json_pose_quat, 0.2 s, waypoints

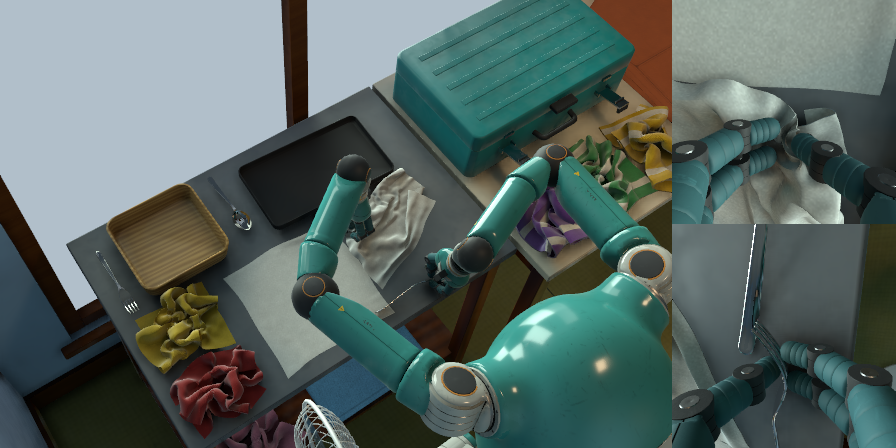R 401 14 797, 34 3 -94, -94 -6 -35, 0, tips 0 -10 146, 12 6 146, -12 8 146. L 602 101 801, -2 -5 -100, 100 7 -3, 9, tips 0 14 144, 12 -11 145, -12 -13 146. Base. Camera -211 707 2466, 43 -29 -85, -53 -85 2
{"right": {"position": [0.401, 0.014, 0.797], "rotation": [0.132, -0.720, 0.672, -0.116], "gripper": 0.000, "thumb": [0.000, -0.010, 0.146], "index": [0.012, 0.006, 0.146], "middle": [-0.012, 0.008, 0.146]}, "left": {"position": [0.602, 0.101, 0.801], "rotation": [0.008, 0.681, 0.732, -0.026], "gripper": 0.009, "thumb": [0.000, 0.014, 0.144], "index": [0.012, -0.011, 0.145], "middle": [-0.012, -0.013, 0.146]}, "base": [0.000, 0.000, 0.000]}

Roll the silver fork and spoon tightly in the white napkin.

{"right": {"position": [0.401, 0.014, 0.796], "gripper": 0.012, "thumb": [0.000, -0.017, 0.145], "index": [0.012, 0.017, 0.146], "middle": [-0.012, 0.018, 0.146]}, "left": {"gripper": 0.041, "thumb": [0.000, 0.029, 0.145], "index": [0.012, -0.027, 0.147], "middle": [-0.012, -0.028, 0.147]}}
